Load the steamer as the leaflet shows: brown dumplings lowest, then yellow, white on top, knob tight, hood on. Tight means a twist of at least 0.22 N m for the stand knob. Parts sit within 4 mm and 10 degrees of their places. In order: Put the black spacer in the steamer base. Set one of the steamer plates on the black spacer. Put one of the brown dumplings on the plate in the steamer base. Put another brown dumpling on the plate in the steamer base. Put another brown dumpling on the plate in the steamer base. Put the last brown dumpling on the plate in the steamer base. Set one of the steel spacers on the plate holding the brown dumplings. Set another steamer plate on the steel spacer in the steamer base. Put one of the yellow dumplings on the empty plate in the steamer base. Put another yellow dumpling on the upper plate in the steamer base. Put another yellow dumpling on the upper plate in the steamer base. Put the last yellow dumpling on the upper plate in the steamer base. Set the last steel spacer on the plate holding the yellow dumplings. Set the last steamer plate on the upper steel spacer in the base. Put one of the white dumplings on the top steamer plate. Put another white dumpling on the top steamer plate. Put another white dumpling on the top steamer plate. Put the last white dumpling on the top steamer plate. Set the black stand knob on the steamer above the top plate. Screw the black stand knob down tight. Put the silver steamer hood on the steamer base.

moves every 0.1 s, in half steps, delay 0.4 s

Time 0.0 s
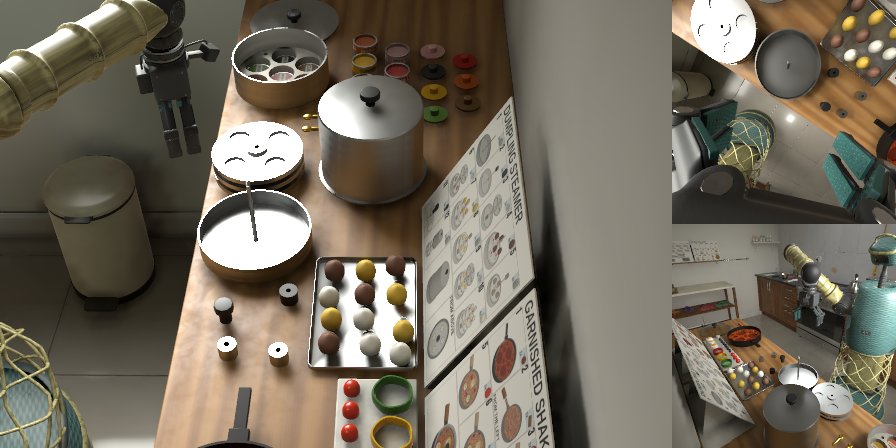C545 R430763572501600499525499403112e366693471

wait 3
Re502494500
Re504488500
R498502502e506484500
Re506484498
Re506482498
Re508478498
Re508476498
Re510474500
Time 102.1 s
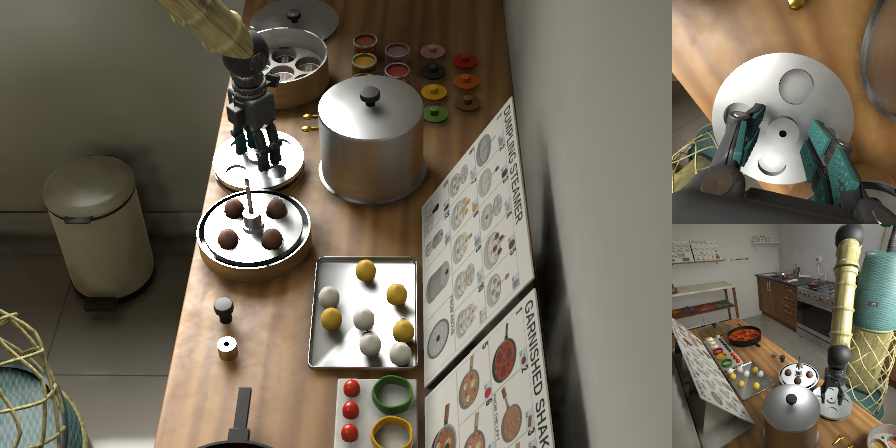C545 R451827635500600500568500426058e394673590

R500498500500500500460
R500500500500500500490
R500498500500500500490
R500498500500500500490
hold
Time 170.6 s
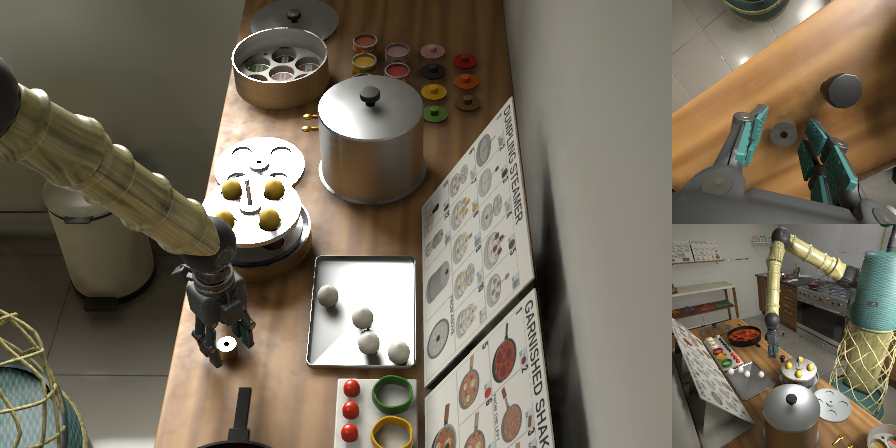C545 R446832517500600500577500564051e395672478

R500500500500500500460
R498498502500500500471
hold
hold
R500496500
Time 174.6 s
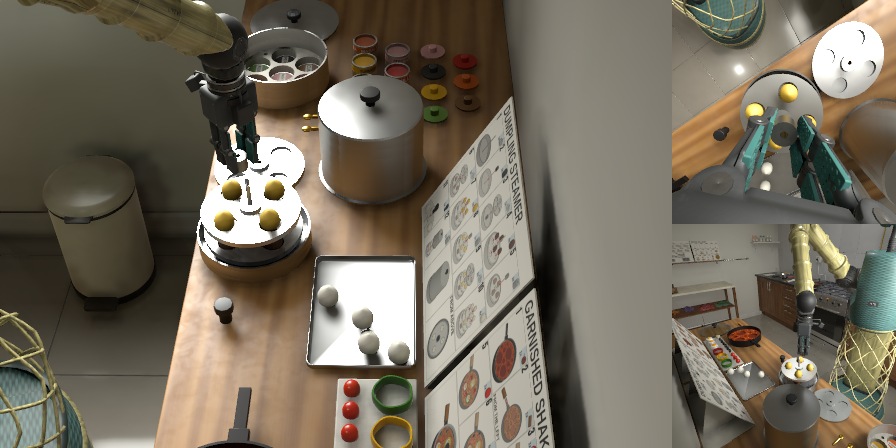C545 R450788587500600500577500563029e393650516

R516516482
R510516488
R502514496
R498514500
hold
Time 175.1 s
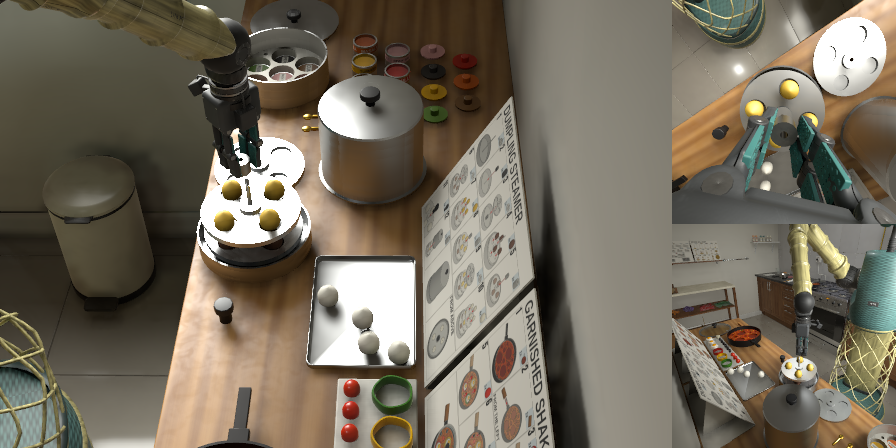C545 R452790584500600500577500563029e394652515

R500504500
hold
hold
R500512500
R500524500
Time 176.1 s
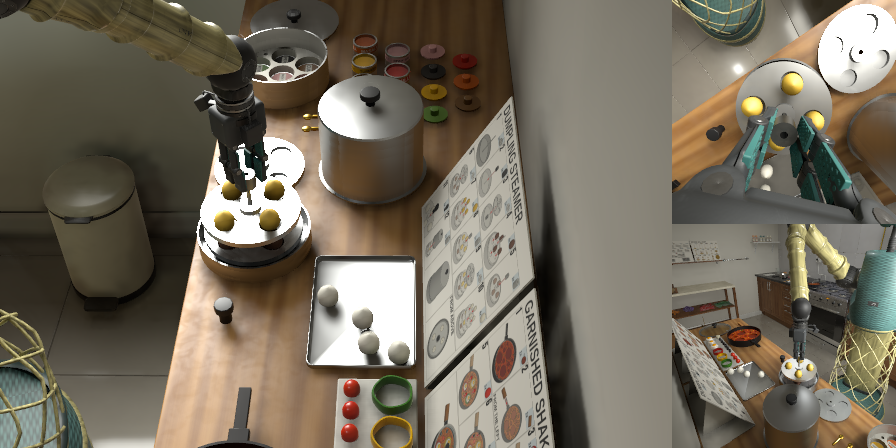C545 R453796583500600500577500564029e397655516

R500550500
R500550500
R500532498
R500514498
hold
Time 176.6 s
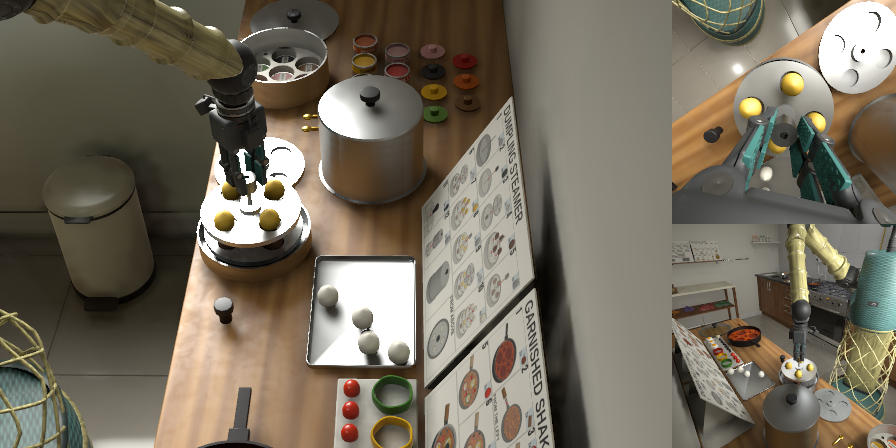C545 R453799583500600500577500564029e398657517

hold
R500500498498500500511
hold
R500498500500500500500
hold
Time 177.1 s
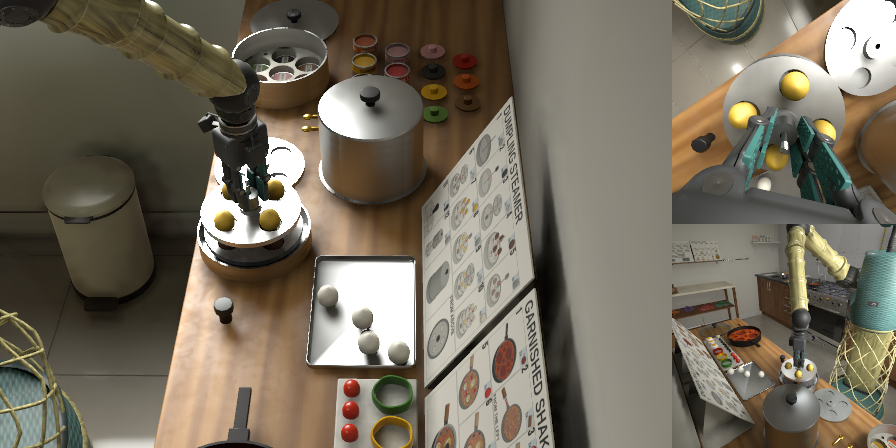C545 R453807583500600500577500564029e401661519

R500484502
R500458502e485482480
R498440502
R498438502
R498450514500498500500
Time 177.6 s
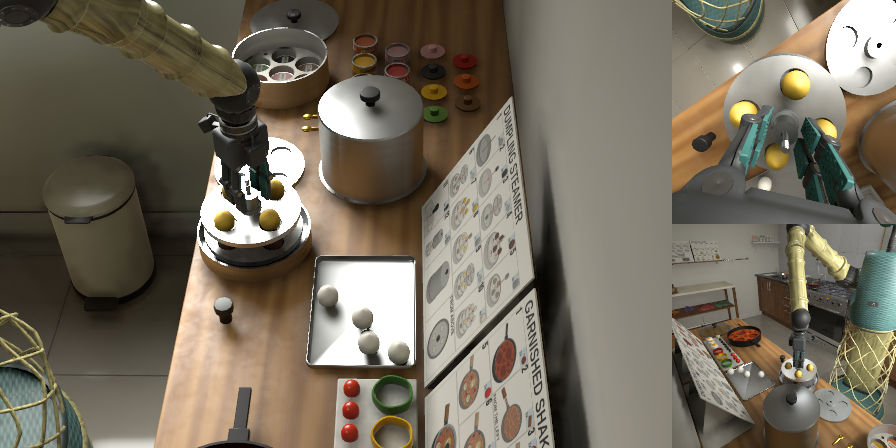C545 R453807582500600500577500564040e401660520

R499470534
R499492550500498500500
R497510558
R498518562500496500500
R498522564
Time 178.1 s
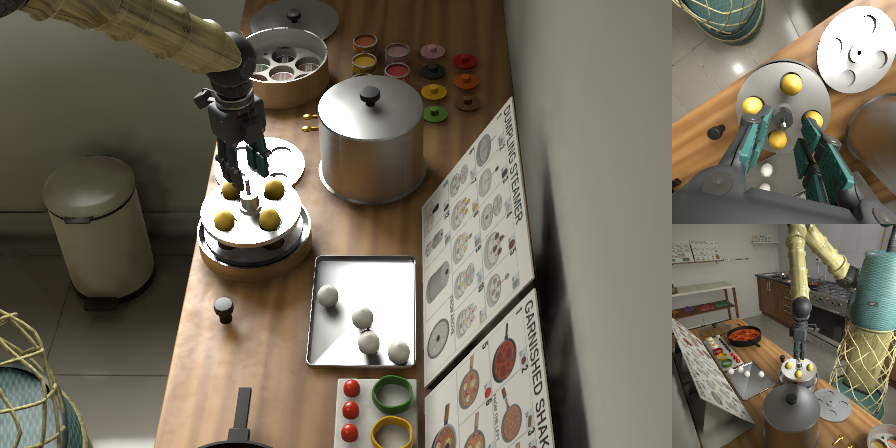C545 R453793584500600500577500564040e396654515

R498532570500496500500
R498546580500496500500
R496560586500496500500
R496566588e528554577
R498566584502496498500
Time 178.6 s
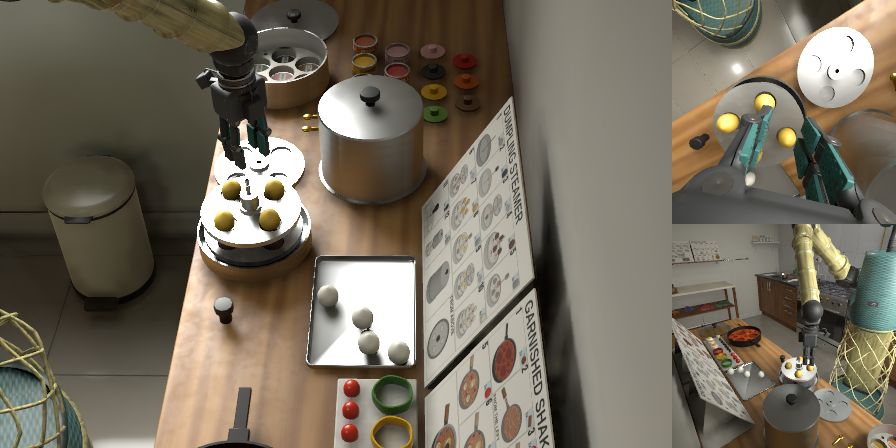C545 R452796601500600500575500566040e400658532

R498566578502496498500
R498560566500496500500
R497548552
R499530532
R498510512502500498500
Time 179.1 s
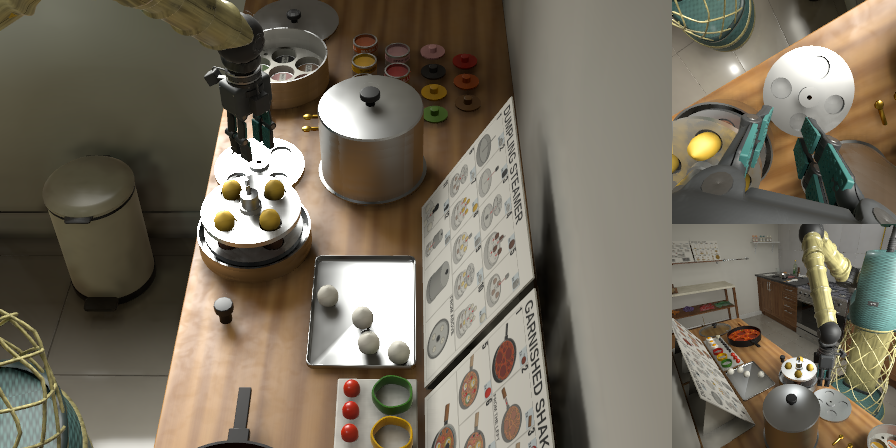C545 R451812623500600500573500569040e406670549

R500500502
hold
hold
hold
hold
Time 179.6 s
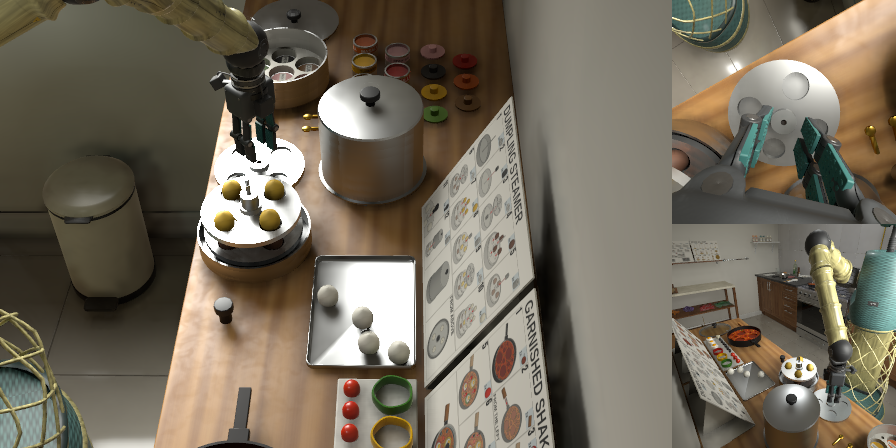C545 R451823635500600499571501570040e409679561

R500500498
hold
hold
hold
R500514500500502500518
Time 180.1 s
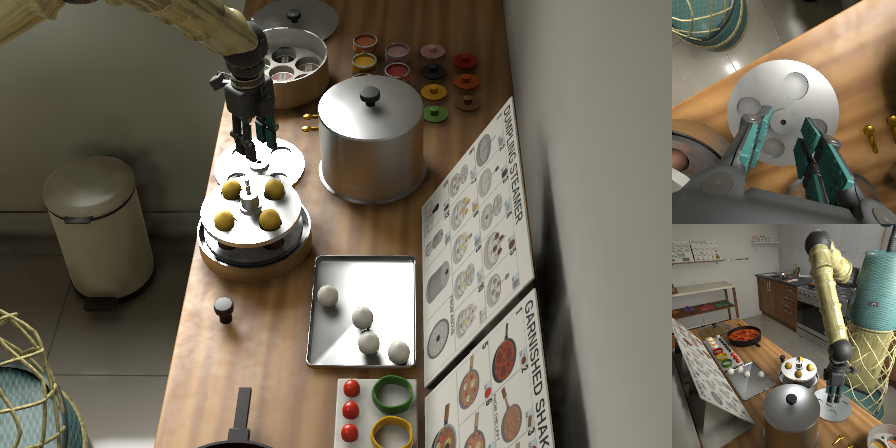C545 R451822635500600500571500570040e408679561

R502528500500506500500
R502532500
R500528500500502500500
R498524500
R498522502
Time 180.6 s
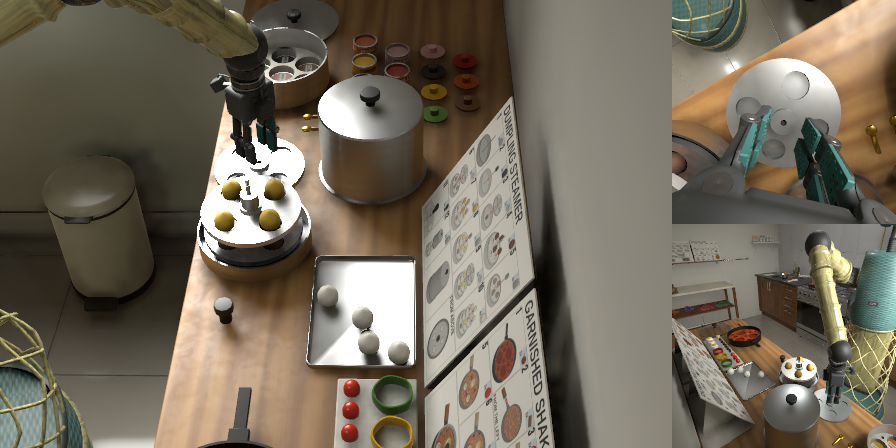C545 R451825635500600500572500569048e409680561

hold
R500504500
hold
hold
R500498500500500500460
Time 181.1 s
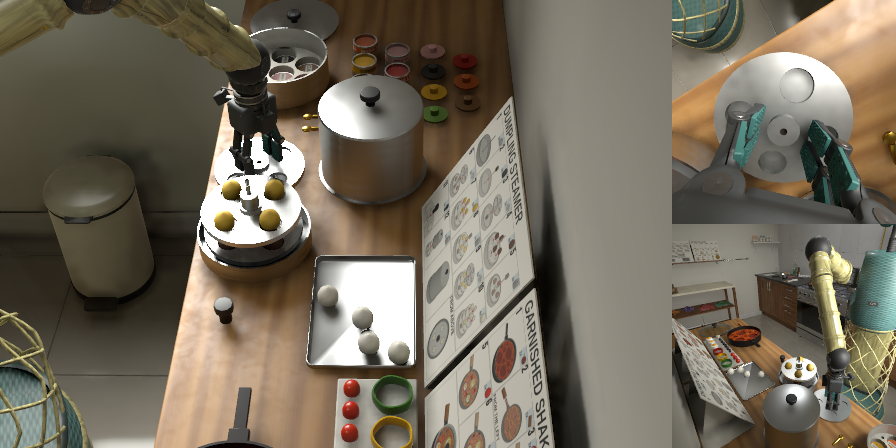C545 R451832635500600500573500568058e410685564

R500498500500500500460
R498500500500500500460
R498500502500500500464
R500500502
hold
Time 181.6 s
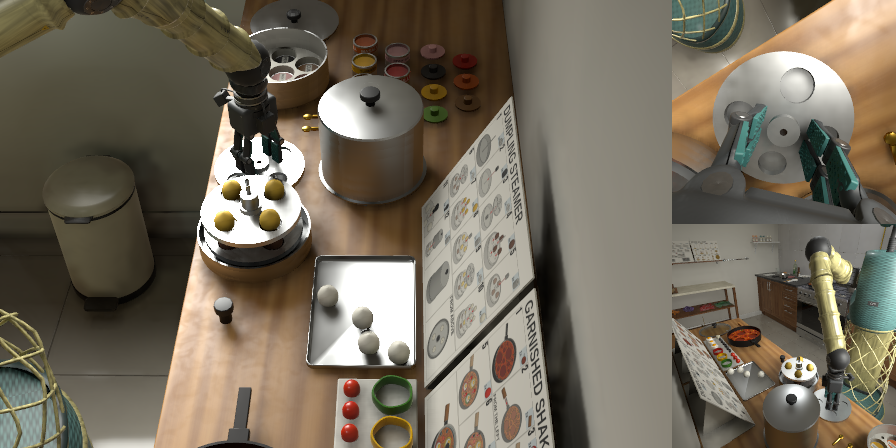C545 R451832635500600500573500568046e410685564

R500496500
R500476500
R500458500
R498466500
R498488500
hold
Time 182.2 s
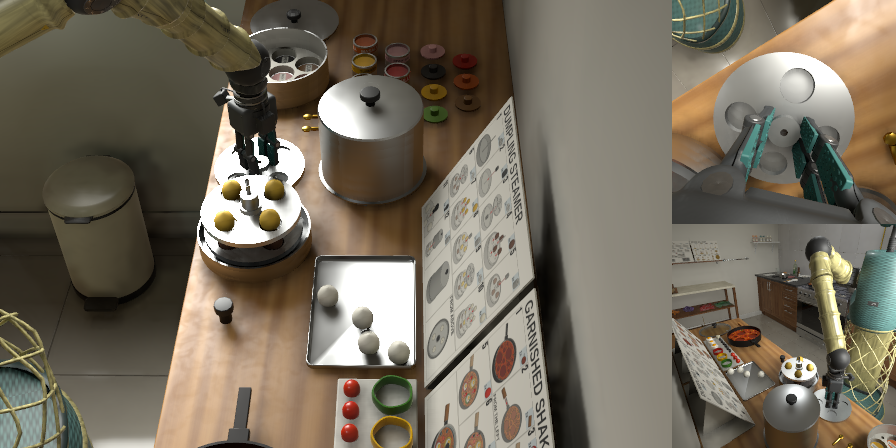C545 R451832635500600500573500568035e410685564

hold
R498486500
R498472500
R500462500
R500458496
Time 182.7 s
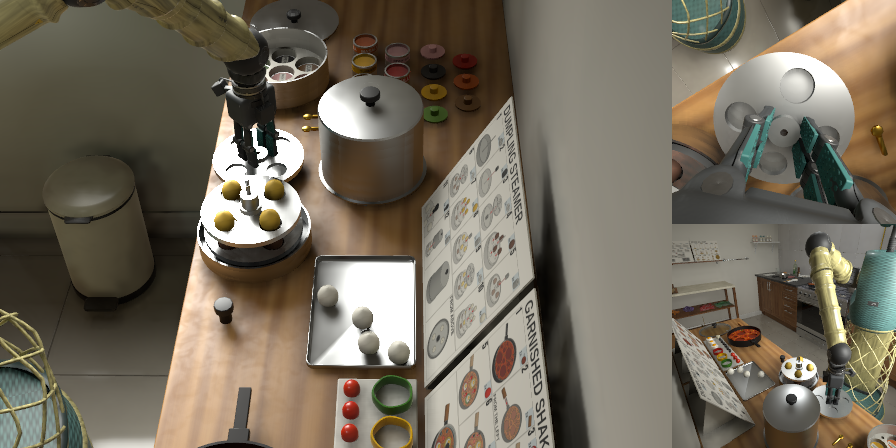C545 R451826635500600500573500568035e409681562

R502450486
R501444476
R499448468e491468458
R499456466
R499458466500498500500
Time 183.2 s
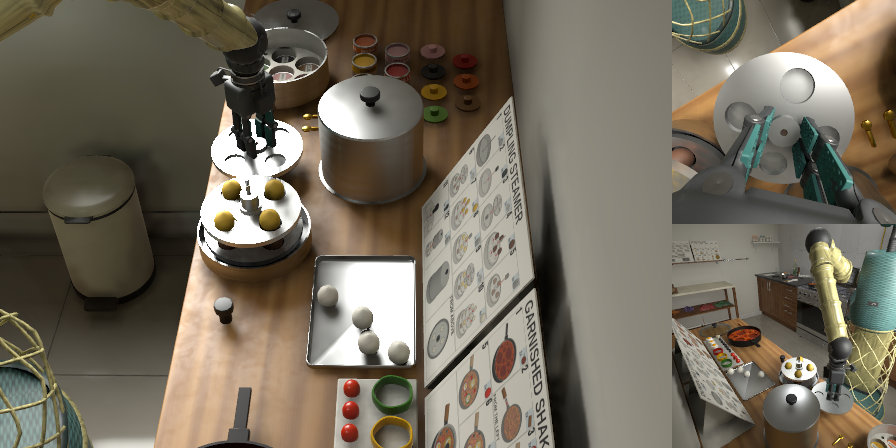C545 R451819634500600500573500568035e407676560

R501456464
R501454454
R501452444
R502452432
R502454424500498500500
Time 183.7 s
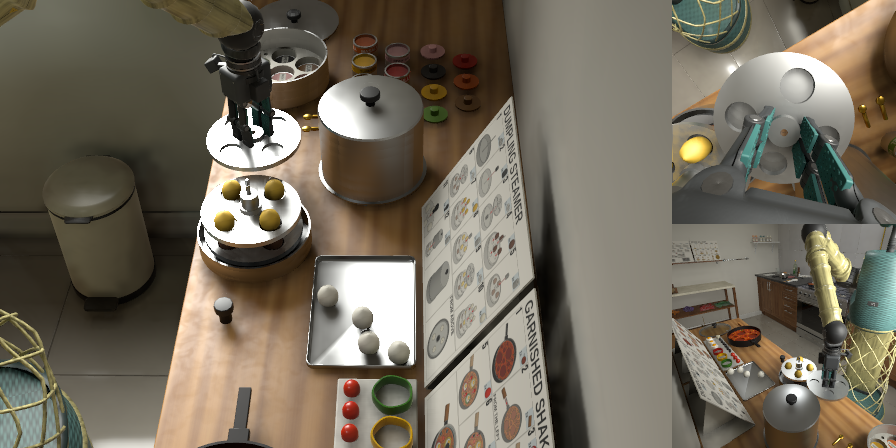C545 R452806626500600500573500568035e404667550

R502462422
R502470424
R502480428498498502500e488490434
R500488434
R503492442
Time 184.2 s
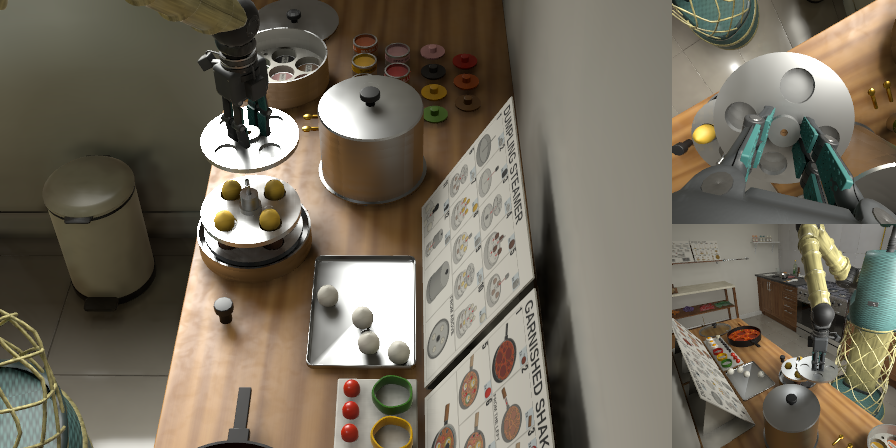C545 R452793609501600500572499569035e399657533

R501494450
R499496460
R501498470
R502498484500498500500
hold
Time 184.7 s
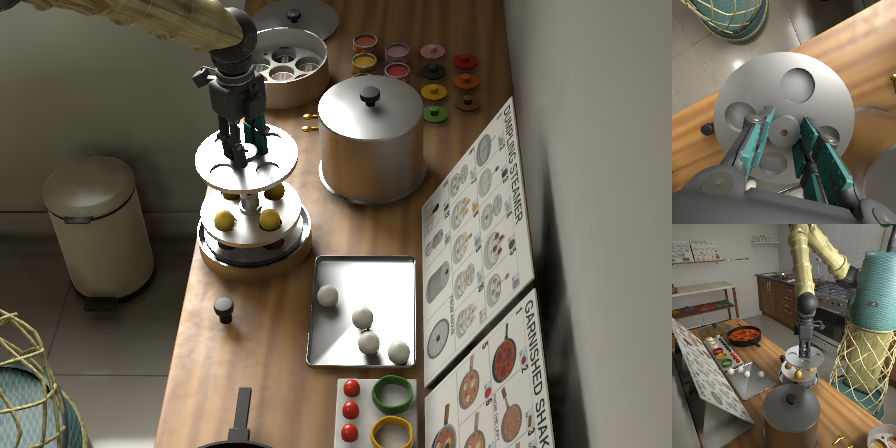C545 R453788590500600500572500570035e396653516

hold
R498498502
hold
hold
R500514500500506500500
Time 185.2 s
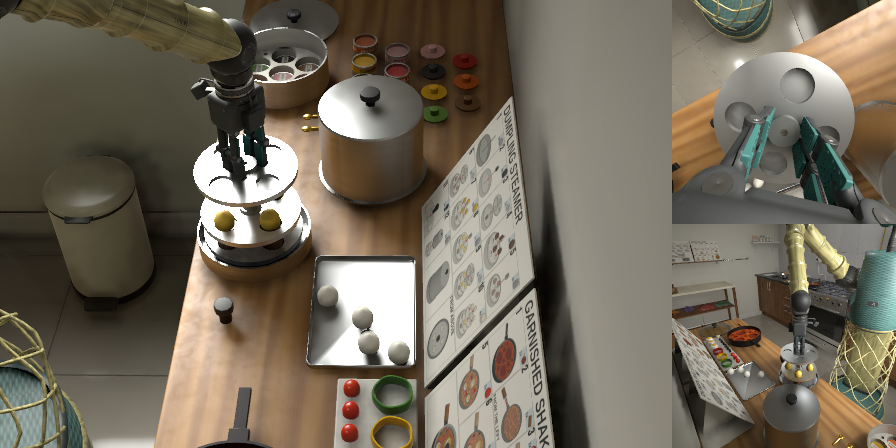C545 R453788582500600500571500571035e394653511

R500528500500510500500
R498528502
R498520502
R498510500
hold
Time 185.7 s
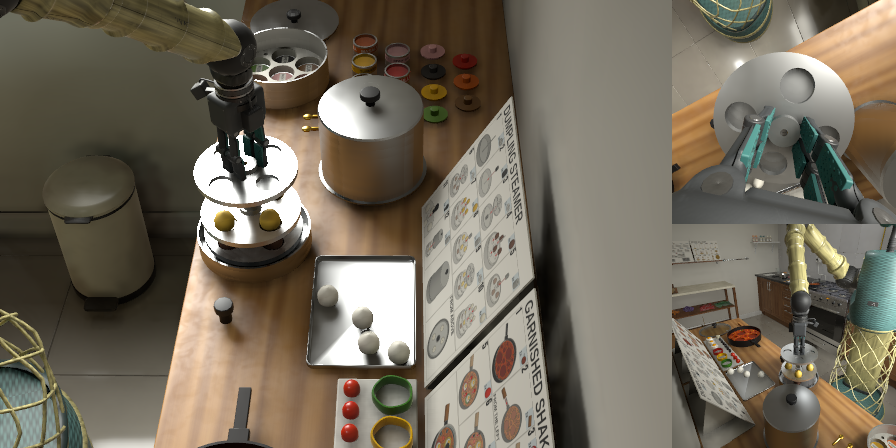C545 R453789582500600500572500569035e395653512

hold
hold
R500512500
R500524500
R500518502
hold
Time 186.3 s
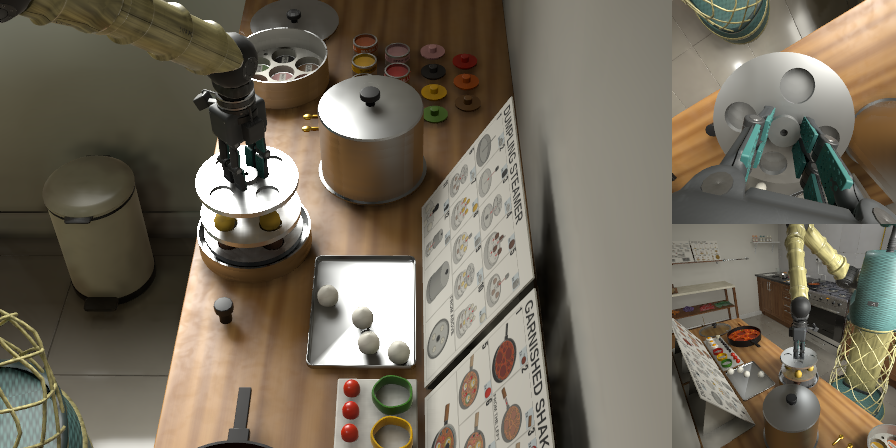C545 R453794583500600500574500567035e396655514

hold
R500510500
R500522500
R500518500
hold
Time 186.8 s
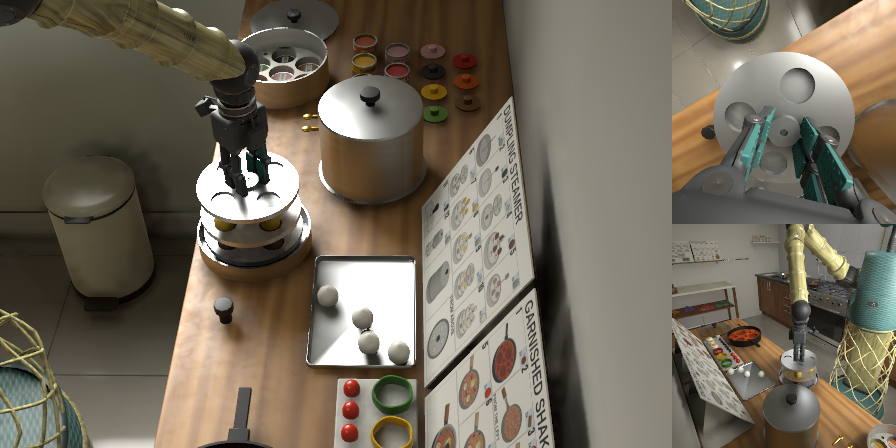C545 R453798583499600500574500567035e398657515

hold
R500500500500500498512
hold
hold
hold
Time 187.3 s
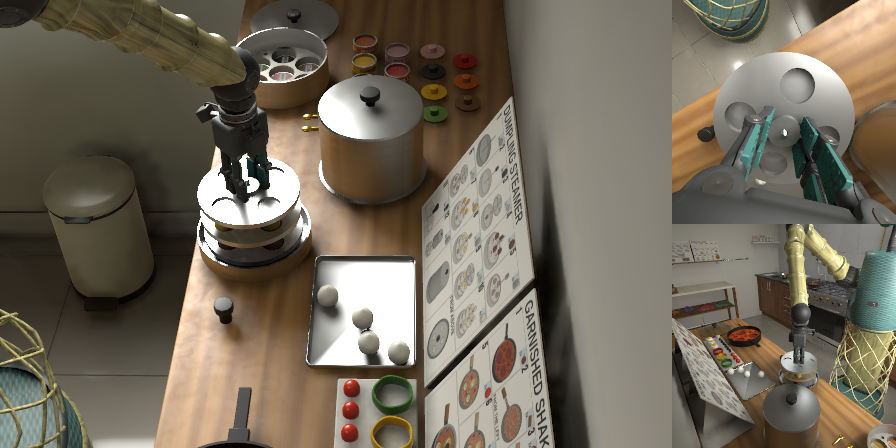C545 R453801583500600500574500567035e399658516

R500488500
R500470498
R508464490e489492474
R521476475500502502500
R533492461
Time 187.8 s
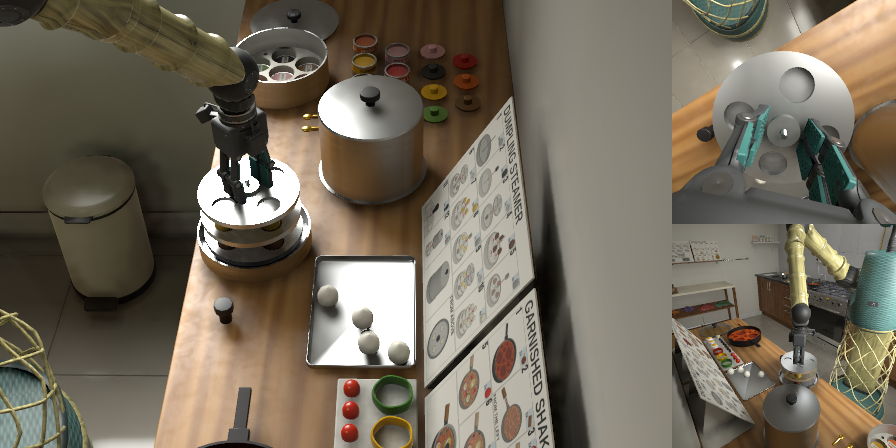C545 R453801583501600500574500567048e399658517

R541504455500502500500
R545508453
R547508449
R551516441500502500500
R558528433500504500500
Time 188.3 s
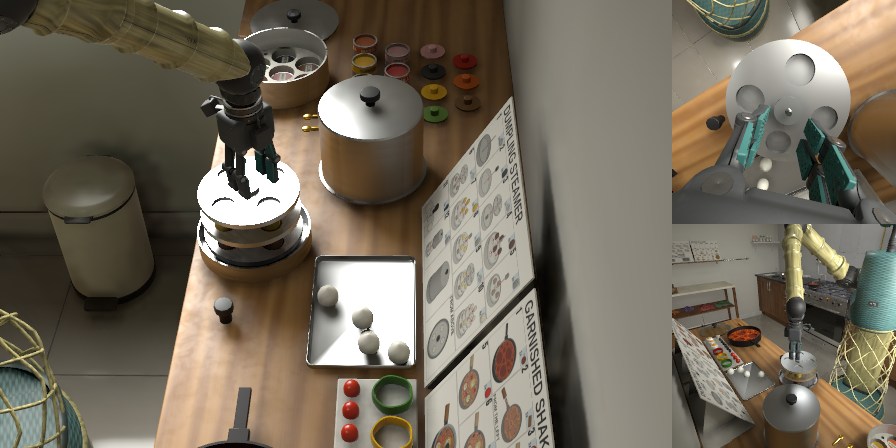C545 R458795577500600500574500567047e397658510

R560542432
R554552439500502498500
R547560447
R543564451498502498500e526558485
R537562459
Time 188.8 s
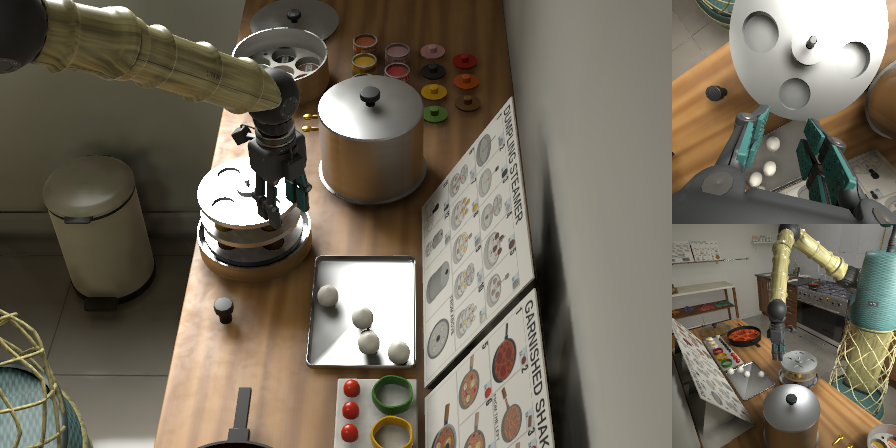C545 R472799562499600500576500565047e400666501

R529552467
R517532480
R506512494
hold
hold
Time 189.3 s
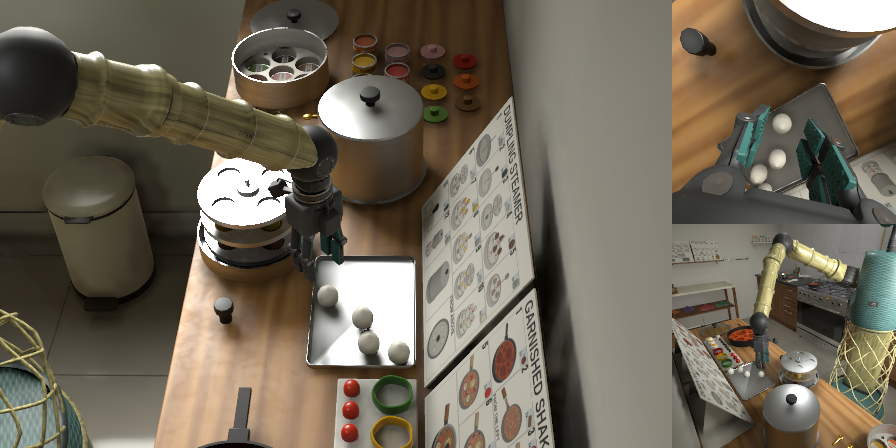C545 R485816547499600500577501564047e407681496

hold
hold
R498516502500502500496
R498534504
R498538504500500500500
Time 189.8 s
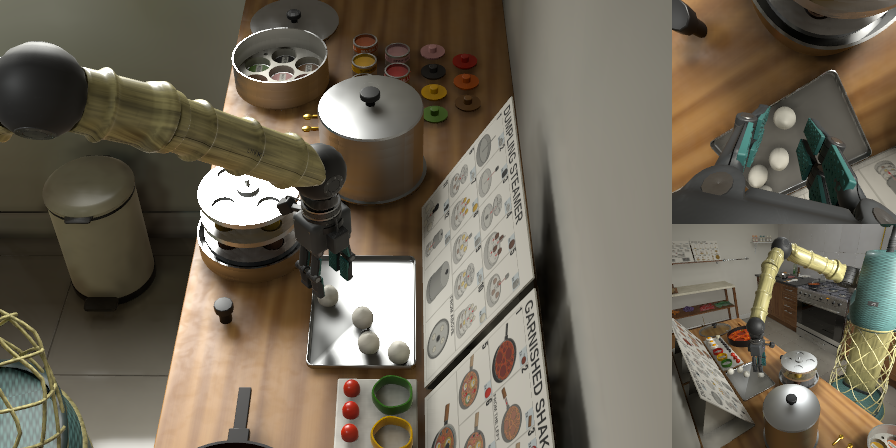C545 R487820544500600500577500564048e409685495

R500532502
R498526500
R498522502
R500512502
hold
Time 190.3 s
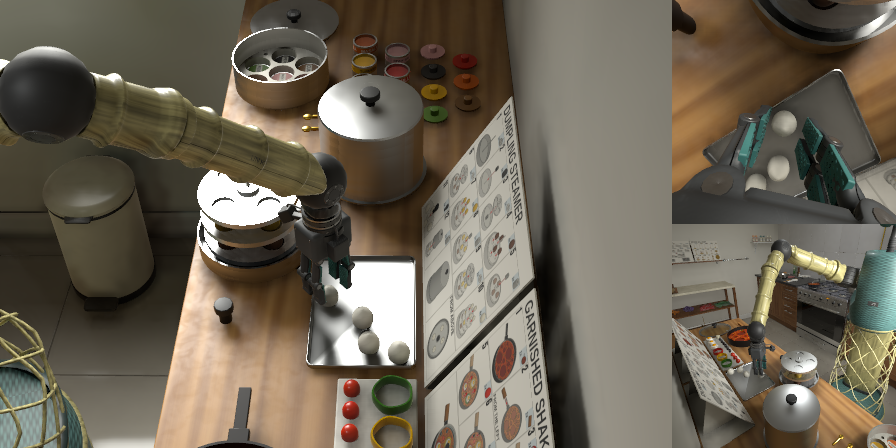C545 R487826544500600500577500563044e410688497

hold
hold
hold
hold
R498500502
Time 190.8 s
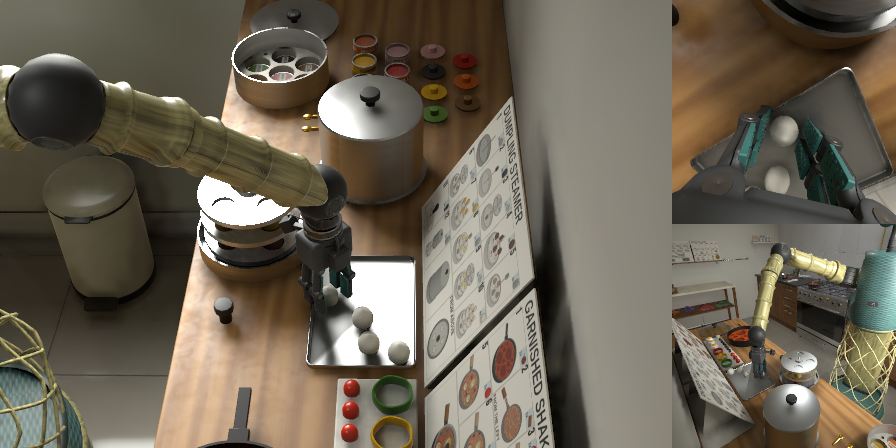C545 R487831544500600500577500564044e412691498

hold
R500498502
R500498502
hold
R498500500500500500490
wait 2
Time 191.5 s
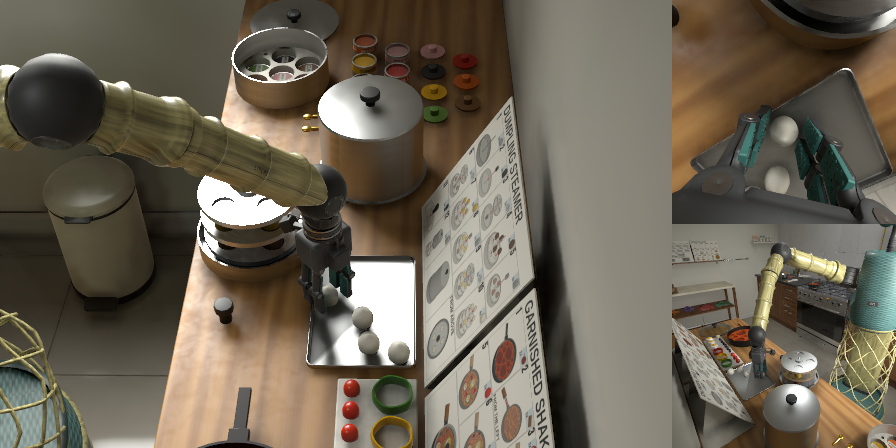C545 R487831545500600500577500564044e412691498

R500498502
hold
R500498502500500500497
R500498500500500500496
R498500500500500500510
hold
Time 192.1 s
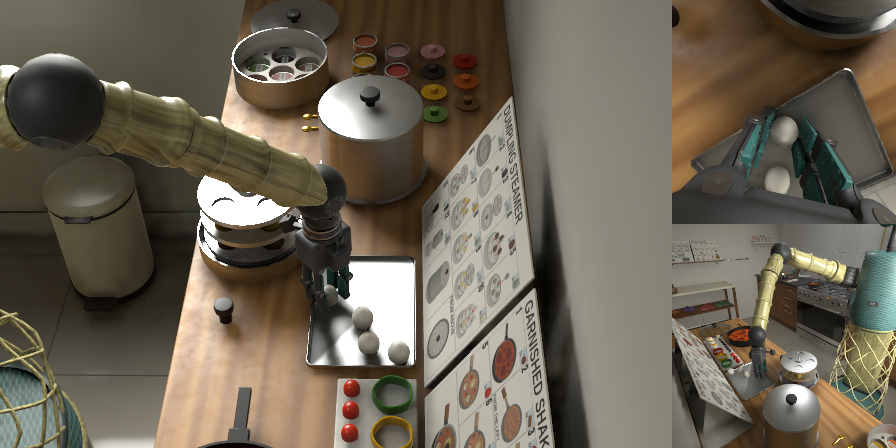C545 R487831545500600500577500564034e412691498

hold
R500498502500500500491
hold
hold
hold
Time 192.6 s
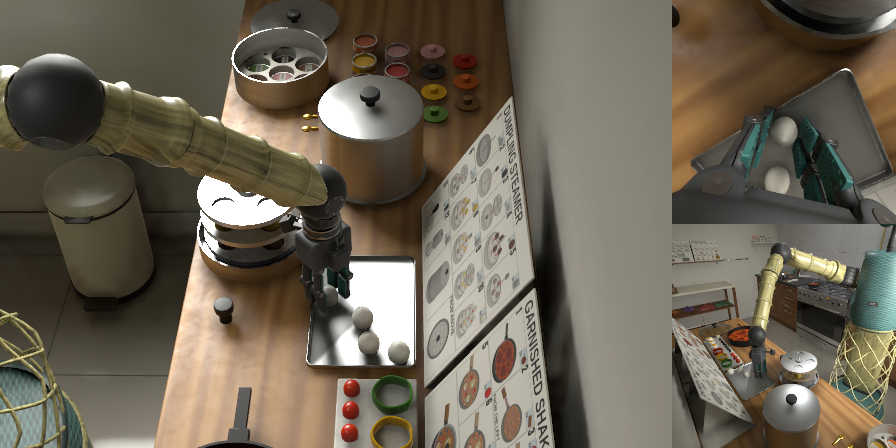C545 R487831545500600500577500564043e412691498

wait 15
R500496500
R500480500
R498462500
R498446500
R498442502
R498462502
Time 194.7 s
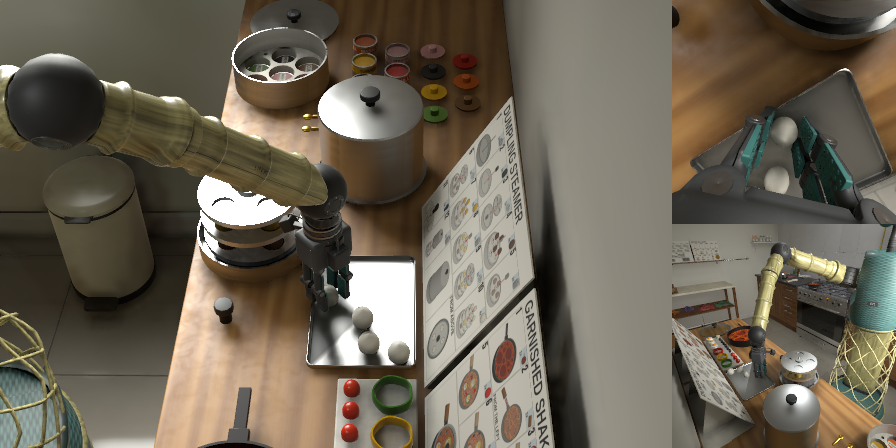C545 R487831545500600500577500564034e412691498

hold
hold
hold
hold
hold
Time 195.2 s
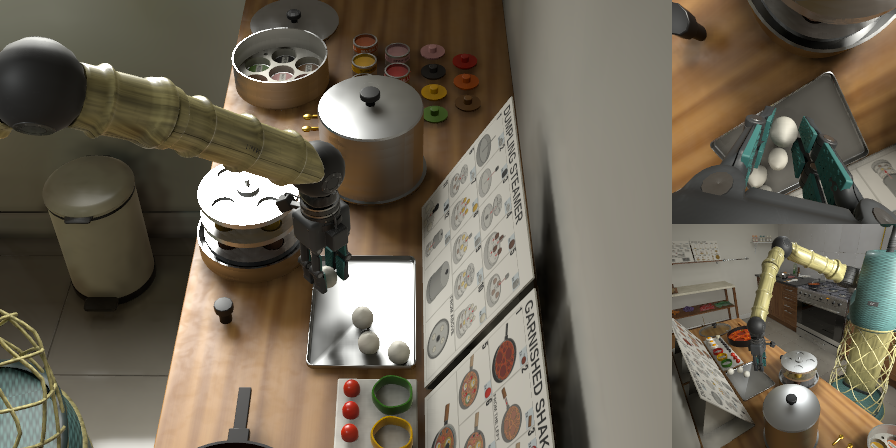C545 R487819545500600500577500564034e408683496

R488480514
R477462529
R465444541e480454505
R455434549
R451432555
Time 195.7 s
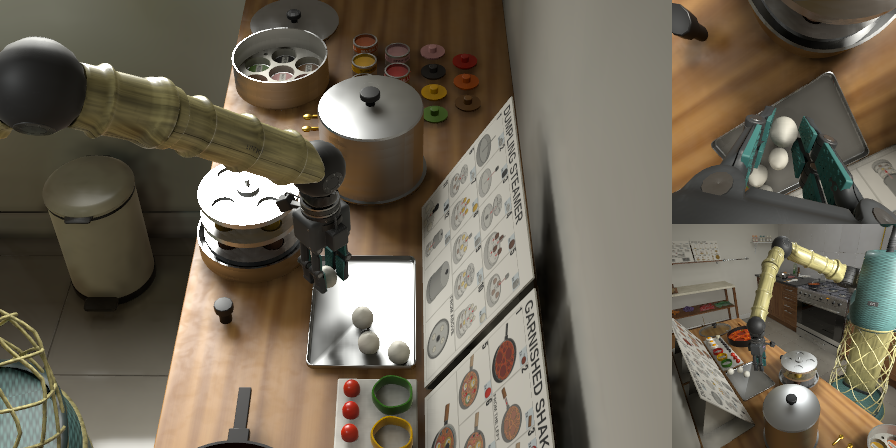C545 R487819545500600500577500564034e408684496

R451440557
R455454553
R459464547
R461468543
R461472543
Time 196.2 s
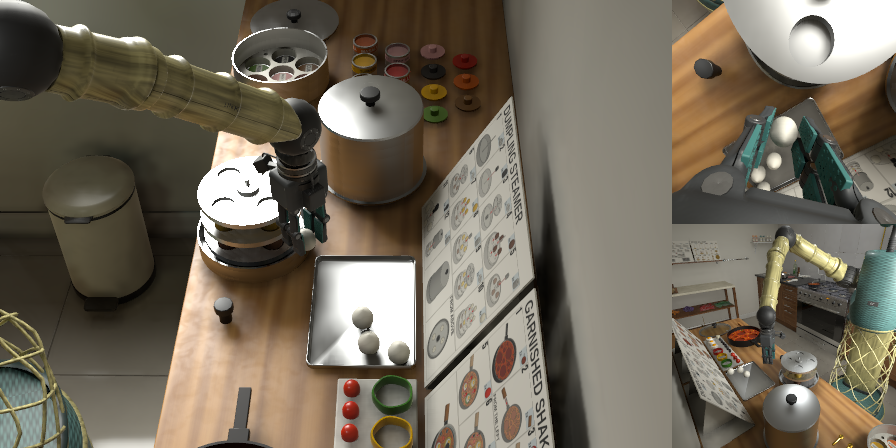C545 R477804556501600500577499564034e403670499

R467484539
R475500531e500496512
R486518516
R496530504
R500532500
